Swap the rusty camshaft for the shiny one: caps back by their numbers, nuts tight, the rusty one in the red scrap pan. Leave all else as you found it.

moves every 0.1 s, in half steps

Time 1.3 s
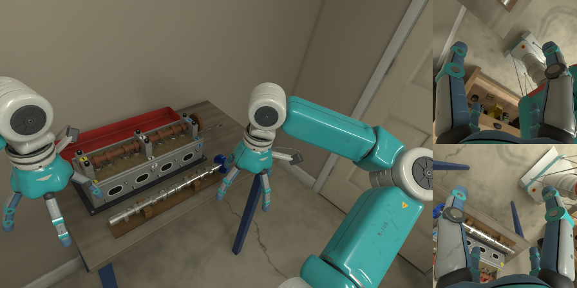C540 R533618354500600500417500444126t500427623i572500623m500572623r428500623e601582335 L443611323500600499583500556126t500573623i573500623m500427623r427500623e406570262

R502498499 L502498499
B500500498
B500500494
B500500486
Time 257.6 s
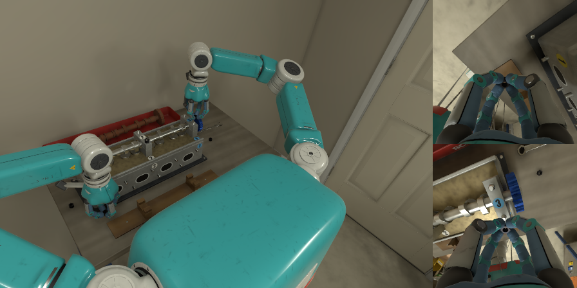C540 R499637447500600500592500460010t500490623i511500623m500514622r488500623e570595454 L447661361501600500420500561010t500511623i512500623m500488623r488500623e402595303

Ri494501497r506501497 L509448569501454502500
Ri494501497r506501498 L510448570501452502500
Ri494501497r506501498 L510452570500452500500
Ri494501497r506501497 L512458572500452500500
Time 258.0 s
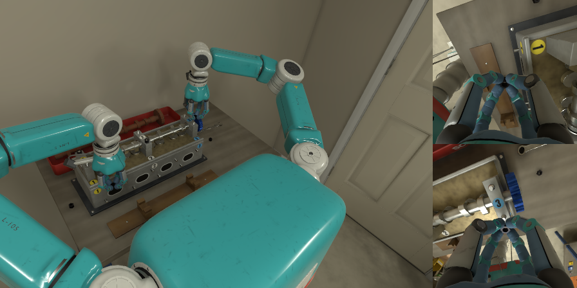C540 R499637447500600500592500460010t500490623i511500623m500514622r488500623e570595454 L449651377500600499404500529010t500511623i512500623m500488623r488500623e408590315

Ri494501497r506501497 L511462575500450500500
Ri494501497r506501497 L511464577503448500500
Ri494501497r506501497 L510466579503448500500
Ri494501497r506501497 L511466577500446500500
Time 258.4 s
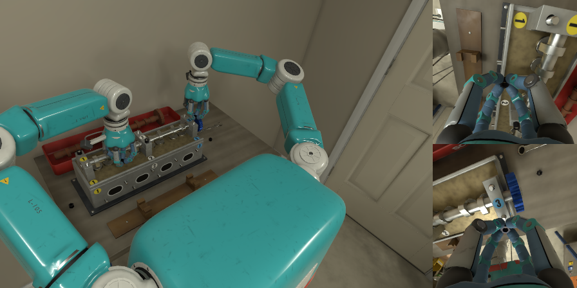C540 R499637447500600500592500460010t500490623i511500623m500514622r488500623e570595454 L451644394500600500400500490010t500511623i512500623m500488623r488500623e416587327

Ri494501497r506501497 L511468577500446500500
Ri494501497r506501497 L511470580501448502500
Ri494501497r506501497 L510474582503450500500
Ri494501497r506501497 L511478580503450500500
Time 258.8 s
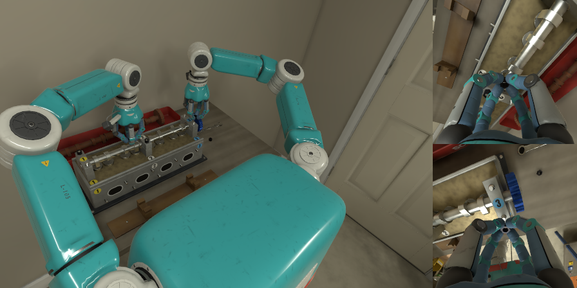C540 R499637447500600500592500460010t500490623i511500623m500514622r488500623e570595454 L453639412500600500412500453010t500511623i512500623m500488623r488500623e429586341

Ri494501497r506501497 L510480576501450502500
Ri494501497r506501497 L509482569500452500500
Ri494501497r506501497 L507490552502462499500
Ri494501497r506501497 L506496534503474500500
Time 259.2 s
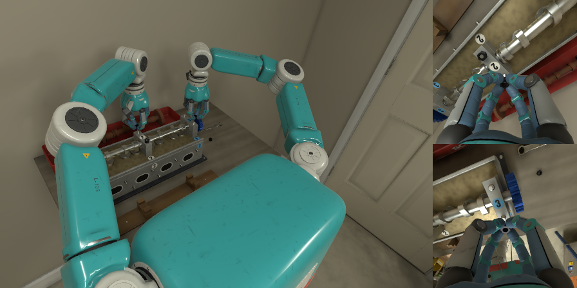C540 R499637447500600500592500460010t500490623i511500623m500514622r488500623e570595454 L455637425501600500431500428010t500511623i512500623m500488623r488500623e444589353

Ri494501497r506501497 L502498517501486502500
Ri494501497r506501497 L501496504501496502500
Ri494501497r506501497
Ri494501497r506501497
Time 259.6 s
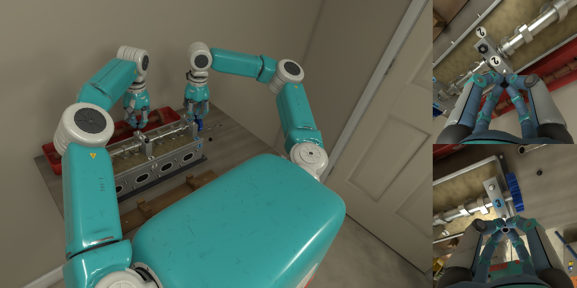C540 R499637447500600500592500460010t500490623i511500623m500514622r488500623e570595454 L455637426500600500433500425010t500511623i512500623m500488623r488500623e447591354

Rt500505497i492502496m500491496r508502496 L502498499t500494497i492500496m500509495r508500496
R500504500t500509495i487502493m500487493r513502493 L502506499t500491495i487500493m500514492r513500493
R497512500i486502492m500486492r514502492 L499512498t500490494i486500492m500515491r514500492
R496516498t500509495i486502492r514502492 L499516498m500515492
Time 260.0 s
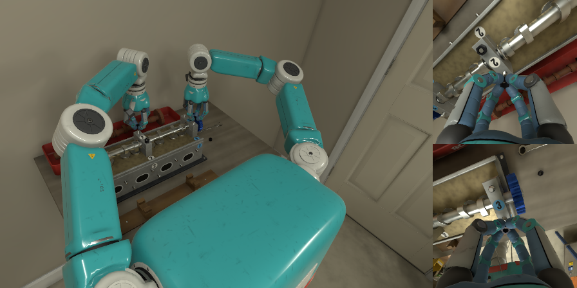C540 R498639447500600500592499460009t500492622i510500622m500514622r488500622e570596454 L455639426500600500433500425008t500511623i511500623m500489623r489500623e446591354

R499516498i486502493m500485492r513502493 L502516499
R502514499501502502500i487502493r513502493 L502514499
R503510497501504502500i487502493r513502493 L500510497
R503506497500506500500i487502492m500486492r513502493 L500506497
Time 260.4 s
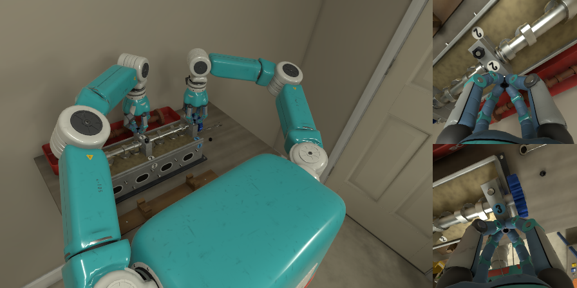C540 R498642447500600500591501458008t500492622i510500623m500513622r488500622e570597454 L455642426500600500433500426008t500511623i511500622m500489623r489500622e445592354

R503502497500510500500i487502493m500485492r513502493
R503500497500524500500i487502493r513502493
R505498496500544500500i487502493r513502493
R505498496500574500500i487502492r513502493 L502498499
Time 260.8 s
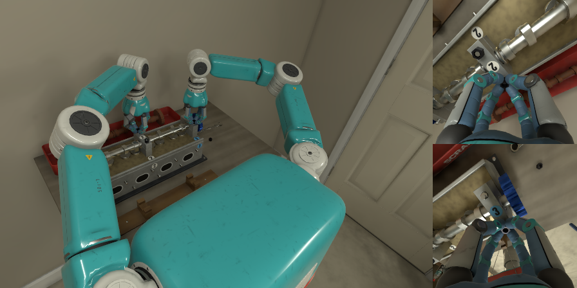C540 R498643447500600500578500437008t500492622i510500623m500513622r488500622e570597454 L455642426500600500433500425008t500511622i511500622m500489623r489500622e444592354

R503498497500600500500i487502492r513502493e502486496
R502498496500612500500i487502492r513502493
R502498496500614500500t500508496i487502493r513502493
R500498494498614501500i487502493r513502493e502488496
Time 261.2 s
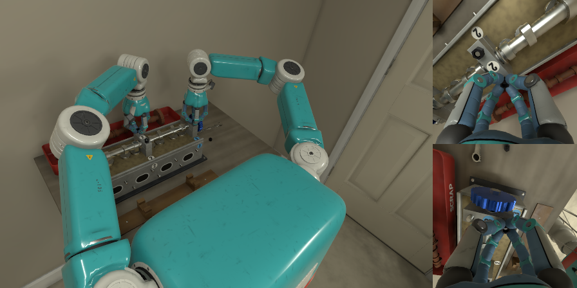C540 R499643447500600500508500400008t500492622i510500622m500513622r489500622e570595454 L455642426500600500433500425008t500511623i511500622m500489623r489500622e444592354

R499498496498614501500i487503493r513503493
R499498496500612500500i486503492r513503493e500484494
R497498497500614500500i486503492r513503493
R497498497501614502500i486503492r513503493
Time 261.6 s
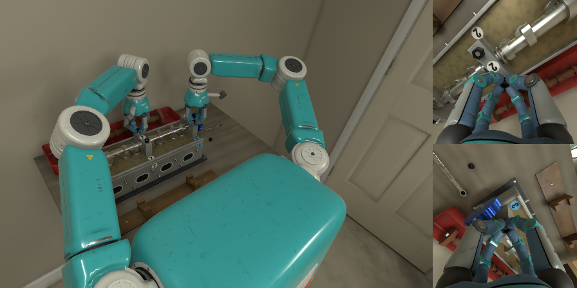C540 R499643447501600500431500427008t500492623i510500623m500513622r489500622e571592453 L455642426500600500433500425008t500511623i511500622m500489623r489500622e445593354

R496498498501614502500i486503492r513503493e499484493
R496498498501614502500i486503492r512503493
R494498500500614503500i486503492r512503493
R496498501500614503500t500508495i486503492r512503493e499482493
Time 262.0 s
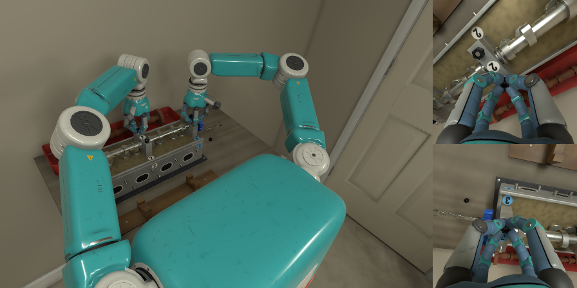C540 R499643446500600500400500502008t500491623i511500623m500513622r489500622e571589451 L455642426500600500433500425008t500511623i511500622m500489623r489500622e445593354

R496498501501614502500i486503492r512503493
R496498501501614502500i486503492r512503494
R497498503501614502500i486503492r512503493
R498498504501616502500i486503492r513503493e498482491
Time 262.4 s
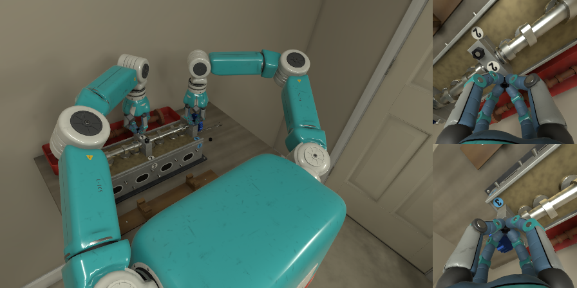C540 R499643446500600500434500575008t500491623i510500623m500513622r488500622e571586450 L455642426500600501433500426008t500511622i511500622m500489623r489500622e445593354

R498498504501616502500i486503492r513503493
R498498504501614502500i486503492r513503493
R500498506500614500500i486503492r513503493e499482490
R501498504500614500500i486503492r513503493
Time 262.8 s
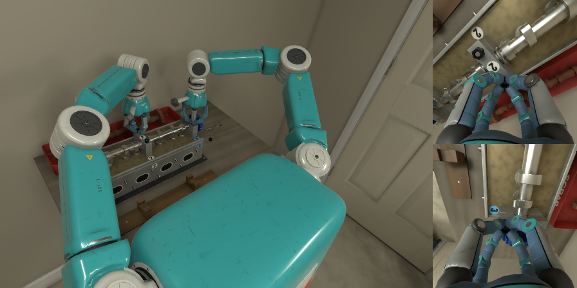C540 R498643446500600499512501599008t500491623i510500622m500513622r488500622e570582448 L455642426500600501433500426008t500511622i511500622m500489623r489500622e445593354

R501498504501614502500i486503492r513503493
R503498503501614502500i486503492r513503493
R503498503500608500500i486503492r513503493e498480489
R504498502500570500500i486503492r513503493
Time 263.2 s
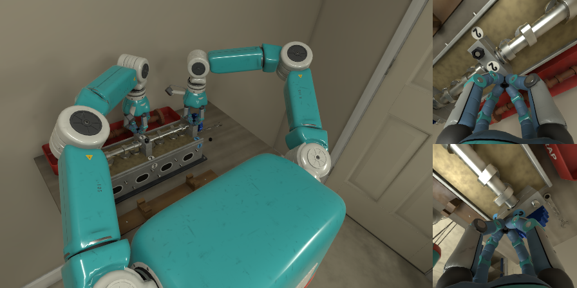C540 R498643446500600500578500563008t500491622i510500622m500513622r488500622e570578446 L455642426500600500433500426008t500511622i511500622m500489623r489500622e445592354

Ri486503492r513503493
Ri486503492r513503493
Ri486503492r513503493
R502498499500500500500i486503492r513503493
Ri486503492r513503493
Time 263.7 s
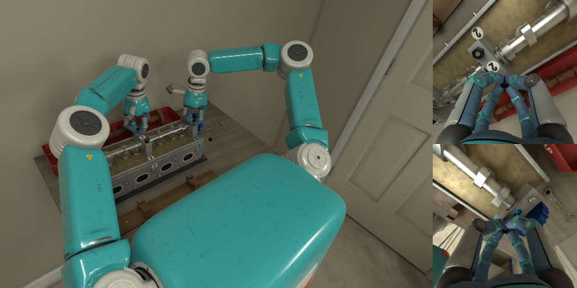C540 R498643446499600500581501559008t500492622i510500622m500513622r488500622e570578445 L455642426500600500433500426008t500511622i511500622m500489623r489500622e445592354

Ri486503492r513503493
Ri486503493r513503494
Ri487503493r513503494
Ri487503493r513503493
R502498499i487503492r513503493
Ri486503492r513503493
Rt500507496i487503493m500486493r512503493
Rt500503498i494501497m500493497r506501497
R504498502502498499500t500499500i501500500m500499500r500500501 L502498499500502500500
R506496500502496499500t500498500i502500500m500501500r499500500 L502498499500506500500
